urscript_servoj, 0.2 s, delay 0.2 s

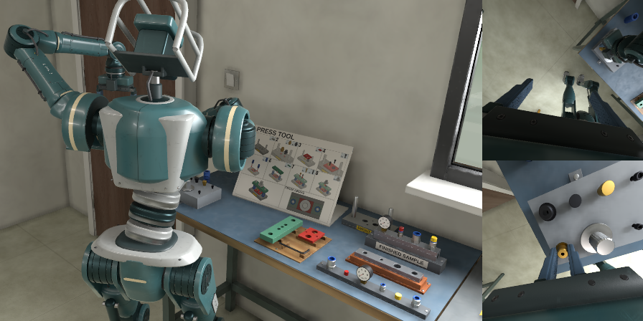R joints 91 -12 -120 58 -72 65 -78, 481 91 864, 0 0 -100, -60 -80 1, 20. L joints -16 133 31 116 131 -80 40, 365 268 1161, 0 0 -100, 0 -100 0, 110. Torso joints 425. Base. Camera -1137 -439 1597, 92 16 -36, 18 -98 5
servoj([1.5809, -0.2036, -2.0994, 1.0098, -1.2565, 1.1388, -1.3588]) # right
rq_move(208) # right
servoj([-0.2784, 2.3230, 0.5422, 2.0164, 2.2876, -1.4007, 0.6970]) # left
rq_move(0) # left
set_torso([0.425])
set_base([0.000, 0.000, 0.0000])

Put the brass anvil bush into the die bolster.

servoj([1.6045, -0.1947, -2.0873, 1.0306, -1.2500, 1.1513, -1.3562]) # right
rq_move(254) # right
servoj([-0.2778, 2.3227, 0.5421, 2.0175, 2.2875, -1.4006, 0.6977]) # left
